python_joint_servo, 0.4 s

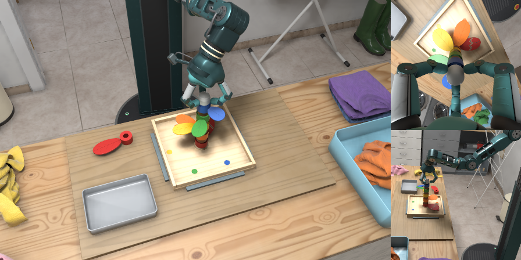R joints -15 43 65 -38 -95 -112, 615 70 232, 0 1 -100, -47 88 1, 34, tips 0 -26 136, 22 13 137, -22 13 136. Torso joints 827. Camera 1278 -95 966, -61 13 -78, 18 98 3
arm.servo_j([-0.253, 0.753, 1.130, -0.671, -1.666, -1.952])
arm.gripper.move(0.034)
arm.move_thumb(0.000, -0.026, 0.136)
arm.move_index(0.022, 0.013, 0.137)
arm.move_middle(-0.022, 0.013, 0.136)
torso.move(0.827)

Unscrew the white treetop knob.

arm.servo_j([-0.243, 0.999, 0.622, -0.648, -1.910, -1.227])
arm.gripper.move(0.035)
arm.move_thumb(0.000, -0.025, 0.136)
arm.move_index(0.021, 0.012, 0.136)
